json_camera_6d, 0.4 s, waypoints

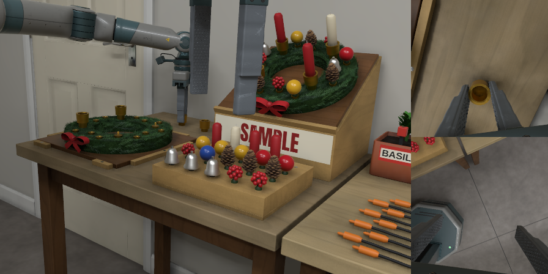R 17 -55 542, -4 96 26, 38 26 -89, 128. L -82 -67 1486, -4 96 26, 15 -25 96, 34. Base. Camera 358, 4 -96 -26
{"right": {"position": [0.017, -0.055, 0.542], "rotation": [0.922, -0.065, 0.382, 0.385, 0.260, -0.886], "gripper": 0.128}, "left": {"position": [-0.082, -0.067, 1.486], "rotation": [-0.988, -0.076, 0.133, 0.148, -0.252, 0.956], "gripper": 0.034}, "base": [0.000, 0.000, 0.000]}

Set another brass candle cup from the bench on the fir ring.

{"right": {"position": [0.017, -0.055, 0.542], "rotation": [0.922, -0.065, 0.382, 0.385, 0.260, -0.886], "gripper": 0.128}, "left": {"position": [-0.092, -0.092, 1.440], "rotation": [-0.999, -0.045, 0.014, 0.025, -0.260, 0.965], "gripper": 0.024}, "base": [0.000, 0.000, 0.000]}
